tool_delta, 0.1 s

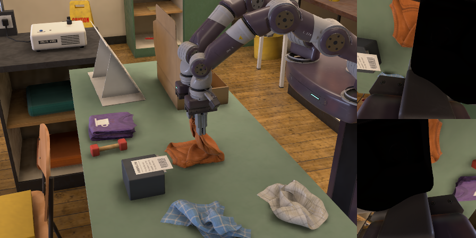R 36 687 1345, 2 100 2, -96 2 -27, 3. L 67 688 1231, 2 100 0, 96 -2 27, 3. Base. Camera 815, 0 47 89, 100 1 0

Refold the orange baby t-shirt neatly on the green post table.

R500515516499500500499 L499484516501500500501 B500500500
